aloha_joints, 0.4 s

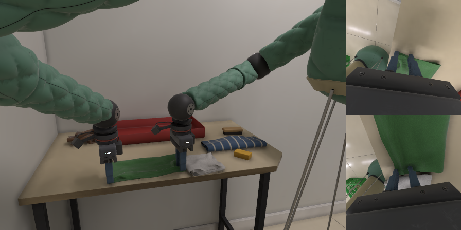R joints 59 11 -102 102 56 -81 30, 508 184 16, 0 0 -100, 92 -39 0, 26. L joints 53 66 -89 109 62 -64 117, 597 408 16, 0 0 -100, 92 -39 0, 26. Torso joints 865. Base. Camera -55 697 417, 73 -62 -28, -65 -76 0
[0.926, 1.148, -1.561, 1.905, 1.088, -1.122, 2.040, 0.24, 1.027, 0.191, -1.775, 1.774, 0.970, -1.407, 0.518, 0.23, 0.865, 0.000, 0.000, 0.000]

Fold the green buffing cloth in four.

[0.957, 1.162, -1.579, 1.929, 1.101, -1.132, 2.046, 0.24, 1.041, 0.192, -1.765, 1.798, 0.981, -1.428, 0.530, 0.23, 0.864, 0.000, 0.000, 0.000]
